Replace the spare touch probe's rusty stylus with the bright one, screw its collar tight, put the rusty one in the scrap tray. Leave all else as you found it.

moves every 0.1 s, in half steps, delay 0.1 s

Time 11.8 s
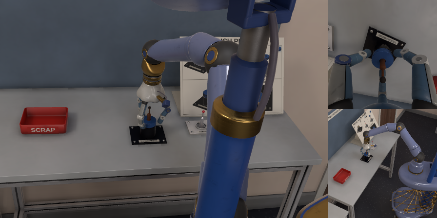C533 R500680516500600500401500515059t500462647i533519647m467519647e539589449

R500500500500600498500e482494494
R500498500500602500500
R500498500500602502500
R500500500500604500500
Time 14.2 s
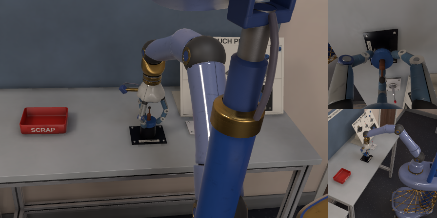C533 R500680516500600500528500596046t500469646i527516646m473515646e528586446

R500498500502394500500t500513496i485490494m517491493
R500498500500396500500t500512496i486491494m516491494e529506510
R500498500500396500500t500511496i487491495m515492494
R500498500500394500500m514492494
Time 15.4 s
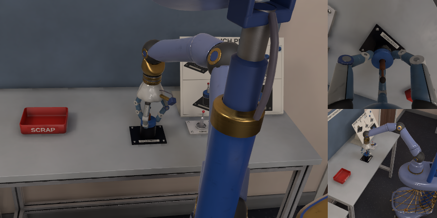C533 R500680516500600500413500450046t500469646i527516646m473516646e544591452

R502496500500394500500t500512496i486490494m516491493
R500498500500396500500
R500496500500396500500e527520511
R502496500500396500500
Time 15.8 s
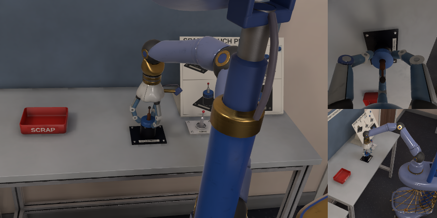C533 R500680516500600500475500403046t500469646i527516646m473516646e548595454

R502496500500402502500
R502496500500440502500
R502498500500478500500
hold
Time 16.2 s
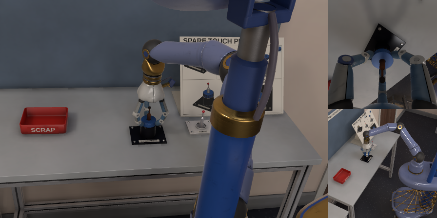C533 R500680516500600500522500402046t500469646i527516646m473516646e551598455

hold
R500496500500504500500t500509497i489492496m513493495
R500496500500508500500t500503499i496497499m505498499
R502496500500512500500t500499500i500501500m499500500
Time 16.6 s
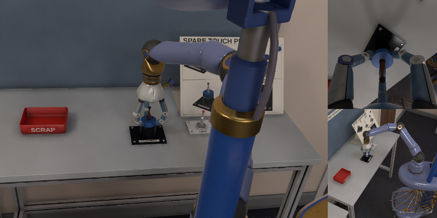C533 R500680516500600500520500402047t500469646i527516646m473516646e551597455

R502498500500522500500t500499500i501501500m499500500
R500498500500554500500t500498500i501501500m499500500
R500500500500586500500t500498500i502501500m499500500
R500500500500602500500t500496500i503502500m497501500
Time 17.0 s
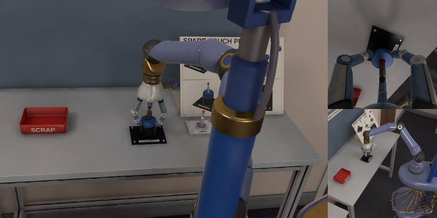C533 R500679516500600500481500402051t500466646i529517646m471517647e549595454

R500500500500606500500t500498500m497501499e482486492
R500498500500604500500
R500500500498604500500t500499500i501500500
R500500500500604500500i501500500m499501500
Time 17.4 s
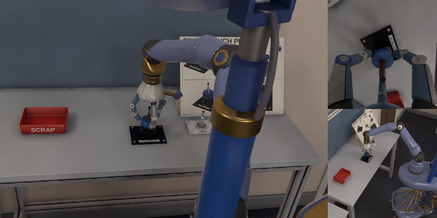C533 R501679516500600500417500444057t500464646i531519646m468518646e544592452

R500500500500604500500i502500500
R500498498500604500500t500499500
R500500500498606500500
R500500500498604500500
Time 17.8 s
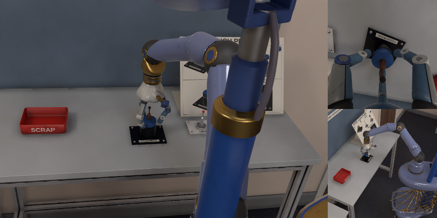C533 R500679516500600500402500520059t500463646i533519646m468519646e539589449

R500500500500604500500e482492494
R500498500500604500500
R500498500500604500500
R500500500498606500500
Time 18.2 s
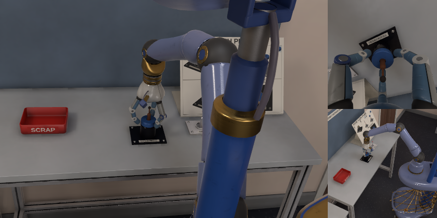C533 R500679516500600500444500583059t500462646i533519646m468519646e534587448

R500500498498604500500
R500500500500604500500
R500500500500606500500
R500500500500602500500
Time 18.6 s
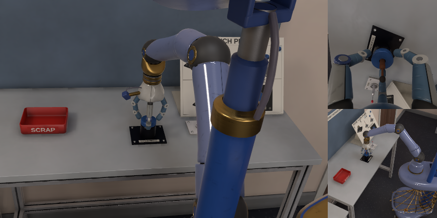C533 R500679516500600500520500598059t500462646i533519646m468519646e529586446

R500498500500602500500
R500498500500604500500e483500496
R500500500498598500500
R502500500498562500500
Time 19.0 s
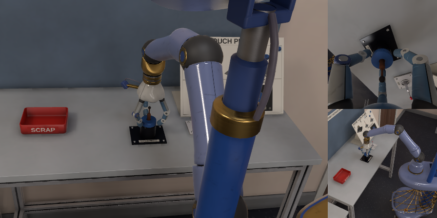C533 R500679516500600500585501552059t500462646i533519646m468519646e525585444

hold
hold
hold
R500500500t500504500i496498500m503498500
R500500500500496500500
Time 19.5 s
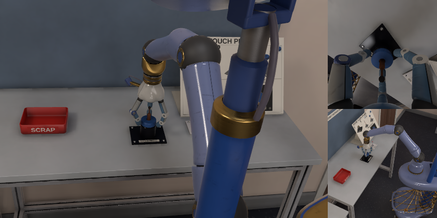C533 R500679516500600500587501549059t500462646i533519646m468519646e524585444

R500500500500490500500m503498500
R500500500502482500500t500504501i496498501m503498501
R500500500502448500500t500503499i496498499m504498499
R500498498500414500500t500513496i484491494m516491494
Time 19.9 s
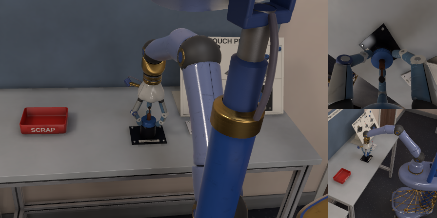C533 R500679516500600500580500560050t500467647i528516647m471517646e525585444

R502498500500398500500t500521491i474485487m526485487
R502498500500396500500t500519493i476485488m524486489
R502498500500396500500i478486489m522487490
R500498500500396500500t500517494m521488491
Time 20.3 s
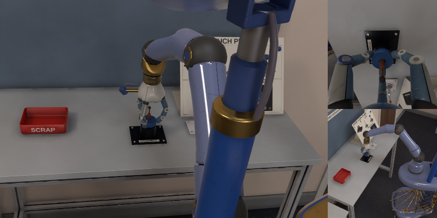C533 R500679516500600500518500598045t500469646i527516646m474515645e530586446

R500498500502394500500i479487490m520488491e529504510
R502498500502394500500t500516495i480488491m519488492
R502498500500394500500
R502498500500396500500t500515495m518489492
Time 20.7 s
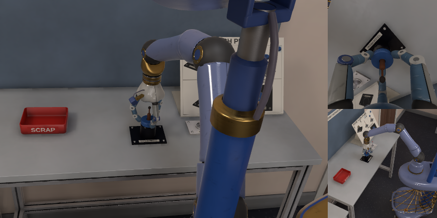C533 R500679516500600500435500576046t500469646i527516646m473516646e535587448

R502498500500394500500i482488492
R502498500500394500500t500514495m517490492
R502498500500396500500t500513496i483489493m517490493
R502498500500396500500i484489493m516490493
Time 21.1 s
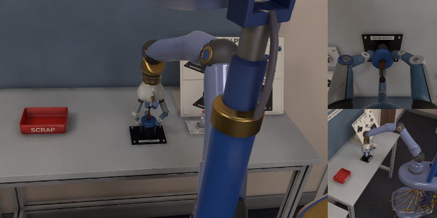C533 R500679516500600500401500516046t500469646i527516646m473516646e540589450

R502498500500394500500e529514510
R502496500500396500500t500512496
R502496500500394500500
R500498500500396502500t500511496i486489494m516491494
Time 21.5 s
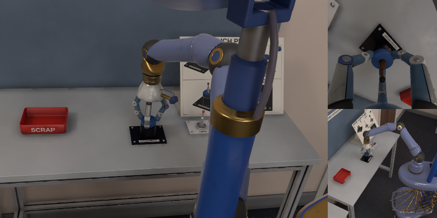C533 R500679516500600500419500442046t500469646i526516646m473516646e545592452

R502498500500394502500
R502498500500396500500m515491494
R500498500502396500500e523520511
R500496500502402500500
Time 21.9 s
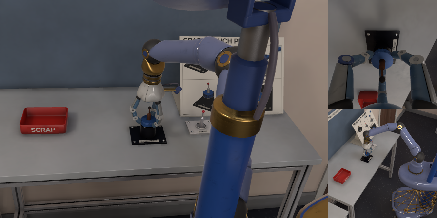C533 R500679516500600500484500401046t500469646i526516646m473516646e550596454

R502496500500438500500t500512496i485489493m516491493
hold
hold
hold
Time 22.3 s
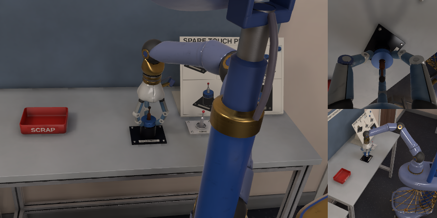C533 R500679516500600500521500402046t500469646i526516646m473516646e551597455

Rt500506498i492494497m509495497
R500498500500504500500t500499500i499500500m500500501
R500498500500510500500i501500500m499500500
R500498500500522500500t500499500i501501500m499501500
R500498500500554500500t500498500i502501500m499500499
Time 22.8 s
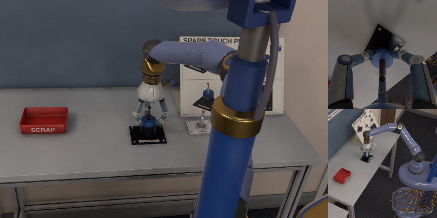C533 R501679516500600500516500401050t500467646i528516646m471517647e551597455

R500500500500588500500t500497500i502502500m498501500
R500500500500602500500t500497500i503502500m497501500
R500500500498604500500i502501500m498501500
R500498500500604500500i502501500e484486491
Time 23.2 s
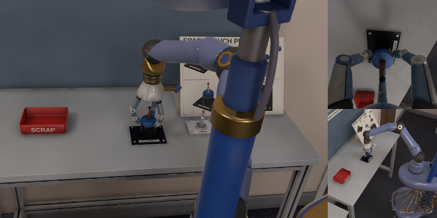C533 R501679516500600500454500411055t500464646i530518646m469518646e546593453

R500500500500606500500t500499500
R500500500500606500500i502501500m499501500
R500500500500604500500
R500498500498604500500
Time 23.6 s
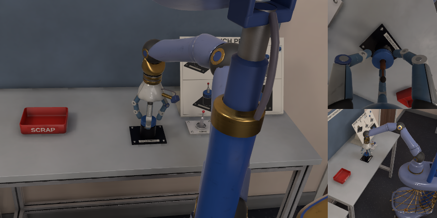C533 R500679516500600500404500471058t500463646i532519646m468519646e542590450

R500498500498604500500t500499500
R500500500500604500500
R500500498500606500500
R500500498500604500500e482494492
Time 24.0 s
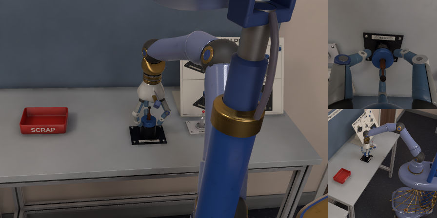C533 R501679516500600500412500547059t500462646i533519646m467519646e536587448

R500498500500604500500
R500500500498606500500
R500500500498604500500
R500500500500604500500
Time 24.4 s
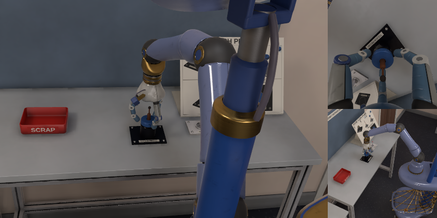C533 R500679516500600500471500596060t500462646i533519646m467519646e532586447

R500498500500604500500
R500498500500604500500
R500500502500604500500
R500500500500604500500
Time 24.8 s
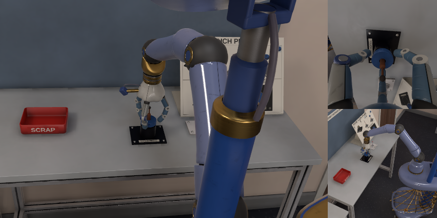C533 R500679516500600500547500588060t500462646i533519646m467519646e527585445

R500500500500596500500e485498497
R502500500500560500500
R502500500500522500500
hold
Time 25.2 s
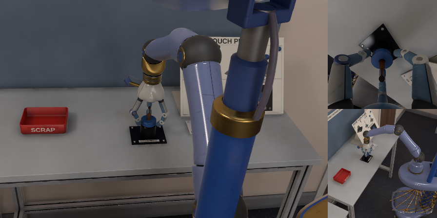C533 R501679516500600500587500549060t500462646i533519646m467519646e524585444

hold
R500500500500498500500t500502500i498499500m502499500
R500500500500496500500t500504500i496497500m504498500
R500498500500490500500
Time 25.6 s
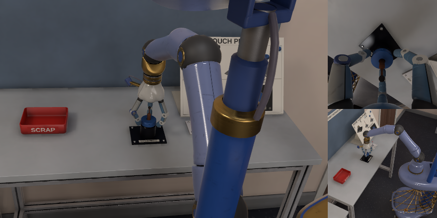C533 R500679516500600500587500550058t500463646i532519646m468519646e524585444

R500498500500480500500t500504500i496498500m504498500
R500500500500448500500t500500501i500500501m500499500
R500500500500414500500t500508498i490494497m510494497
R500500500500398500500t500519493i477486489m523486489
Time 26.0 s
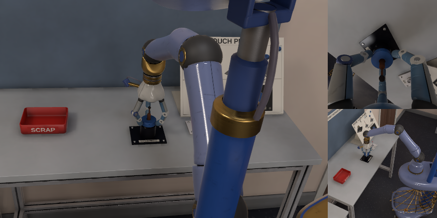C533 R500679516500600500569500572051t500466647i529517647m471517646e527585445

R500498500500394500500t500528487i466480480m533481481
R500498498500394500500t500524490i471482484m529484485
R502498498500394500500t500522492i474483486m526485487
R502498500500396500500t500520493i476484488m525486489
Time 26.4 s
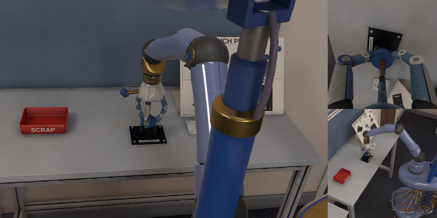C533 R500679516500600500497500600045t500469645i526516646m474515645e531586446

R502498500500396500500t500518493i477484488m523487489e529506510
R502498500500394500500t500517494i478485490m522488490
R502498500500396500500i480486491m521489491
R502498498500394500500t500515495i481486491m520489492
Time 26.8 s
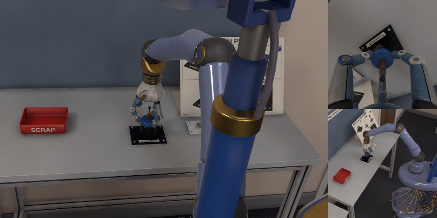C533 R500679516500600500427500568045t500469646i526516646m474515646e536588448

R502498498500396500500i481487491m519489492
R502498500500394500500t500514495i482487492m518489492
R502498500500396500500i483487492
R502498500500394500500t500513496m517490493e529514510
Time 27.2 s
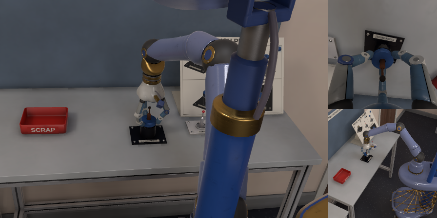C533 R500679516500600500401500487046t500469646i526517646m473515646e541589450

R502498500500394500500i484488493
R502498500500396500500m517491493
R502498500500396500500t500512496
R502498500500396500500
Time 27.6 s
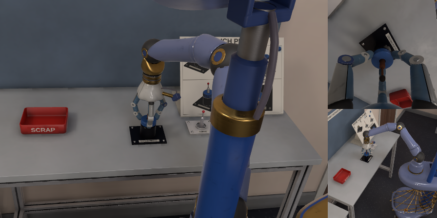C533 R500679516500600500432500426046t500469646i526516646m473515646e546593453

R502498500500396500500i485488494m516492494
R502498500500396502500i486488494e527520511
R502498500500402502500t500511497
R502498500502440500500
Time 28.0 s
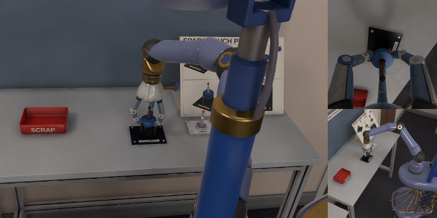C533 R500679516500600500504500400046t500469646i527516646m473515646e551597455

R502498500502478500500
hold
R502498502i487490494m514493494
R500500500500500500500t500510497i488490495m514493495
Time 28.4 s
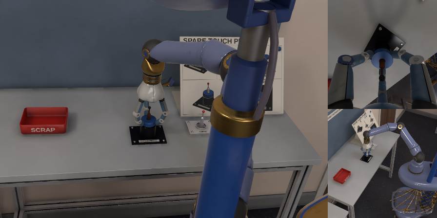C533 R500679516500600500522500402046t500468646i527516646m473515646e552597455

hold
hold
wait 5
Rm513493495
R502498500500502500500t500505499i494495498m506497498
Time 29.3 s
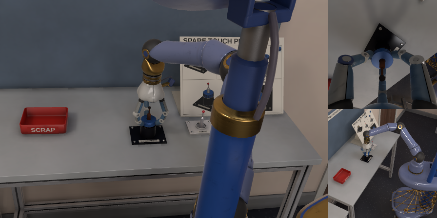C533 R500679516500600500522500402046t500468646i527516646m473515646e551597455

R502498502500506500500t500499500i500500501m500500501
R502498502500512500500i501501500m499501500
R502498502498522500500t500498500i501501500m499500500
R500500500498554500500i502501499m499500499
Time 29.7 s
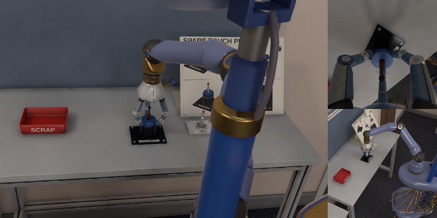C533 R501679516500600500513500401050t500466647i528517647m471518647e551596455

R498500500500588500500t500497500i503502500m498500500
R498498500500604500500t500497500i503502500m497501499
R500500500500606500500
R500500500500608500500i502501500m498501500
